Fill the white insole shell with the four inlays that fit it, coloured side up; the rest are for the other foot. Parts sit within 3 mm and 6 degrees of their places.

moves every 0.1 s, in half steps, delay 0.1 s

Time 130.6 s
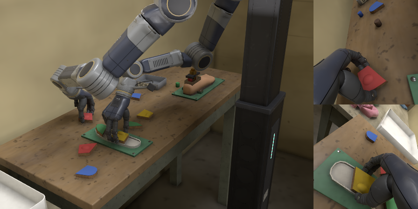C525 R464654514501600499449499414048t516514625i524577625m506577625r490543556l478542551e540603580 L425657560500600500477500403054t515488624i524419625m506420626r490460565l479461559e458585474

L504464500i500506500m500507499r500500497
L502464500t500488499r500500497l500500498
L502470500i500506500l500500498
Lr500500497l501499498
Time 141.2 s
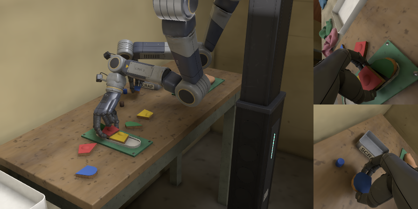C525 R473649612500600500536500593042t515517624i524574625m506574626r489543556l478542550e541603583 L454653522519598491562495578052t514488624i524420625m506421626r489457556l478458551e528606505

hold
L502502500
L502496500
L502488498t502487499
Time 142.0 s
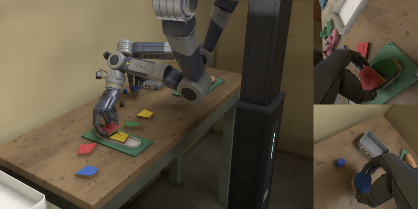C525 R473649612500600500536500593042t515517624i524574625m506574626r489543556l478542550e541604583 L454650522519598491563494578052t515488625i524420626m506421626r489457556l478458551e530605509

hold
hold
hold
hold
R502478500 L504476498502500504500
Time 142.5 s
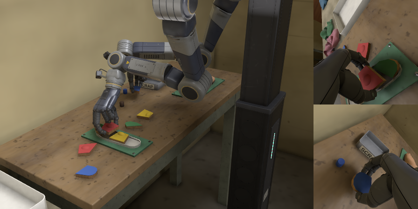C525 R473649612500600500536500593042t515517624i524574625m506574626r489543556l478542550e541604583 L453650522519598491562494578052t515488625i524420626m506421626r489457556l478458551e530605510

R502452500 L504450498504500508500
R502428498 L504428498506500514500e518490508
R502416498 L504414498506498516500e529484523
R500418500 L506416498506498516500e531478533
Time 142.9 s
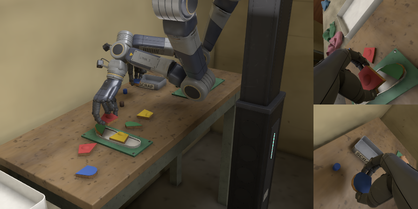C525 R473637612500600500536500593042t515517624i524574625m506574626r489543556l478542550e540603584 L453638522512599495563496578052t515488625i524420626m506421626r489457556l478458551e532604510

R500428500e476490481 L506426498506500514500e527480531
R500440500e477492451 L504438498504500512500
R502452498e479492446 L502448498504500510500e510488518
R502466496e485494464 L502466496502500508500e510488518
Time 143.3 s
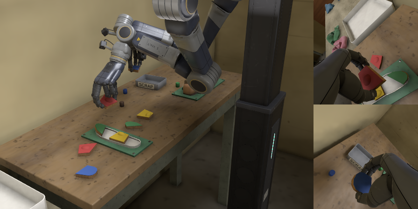C525 R473622612500600499536501593042t515517624i524574625m506574626r489543556l478542550e535601579 L454623522502600499563499578052t515488625i524420626m506421626r489457556l478458551e538600515

R502484498e492496484 L502484498
L502496500500500500500
hold
hold
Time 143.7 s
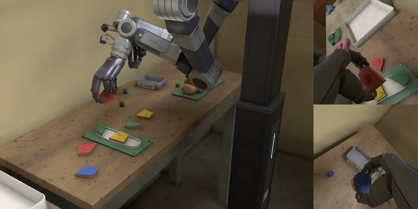C525 R473619612500600500536500593042t515517624i524574625m506574626r489543556l478542550e533600575 L454619522500600500563500578052t515488625i524420626m506421626r489457556l478458551e539599518

hold
hold
R502500496 L502500496
hold
hold
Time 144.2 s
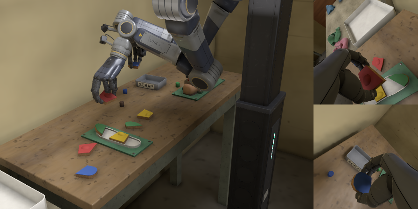C525 R473620612500600500536500593042t515517624i524574625m506574626r489543556l478542550e533600575 L454620522500600500562500578052t515488625i524420626m506421626r489457556l478458551e539599518

hold
R504502480500484500500 L490496480500514500500
R503508458500466500500 L473492459500532500500
R503514436500450500500 L461488437500548500500
R502518422500438500500 L452486425502558500500
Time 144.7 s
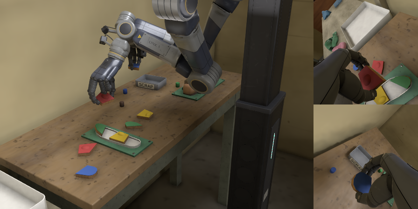C525 R473621608500600500524500597042t515517624i524574625m506574626r489543556l478542550e537602574 L451619518500600500571500570052t515488625i524420626m506421626r489457556l478458551e538601514

R504520412500430500500 L456488433502552502500
R504522410500428500500 L465492447500542502500
R502524412500426500500 L469494457498536500500
R502522412498426500500 L471496457498536500500
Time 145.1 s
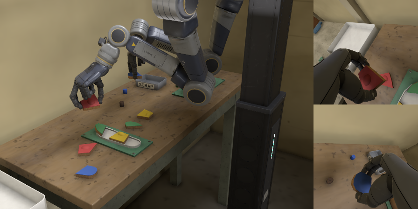C525 R473625589501600501474500597042t515517624i524574625m506574626r489543556l478542550e550607573 L441617503500600501592500539052t515488625i524420626m506421626r489457556l478458551e532606504

R504522410498426500500 L471498457500536502500
R504522408500426500500 L471502455502536502500
R504522408500426500500 L473504455500536500500
R504522408500426500500 L471504453500538500500
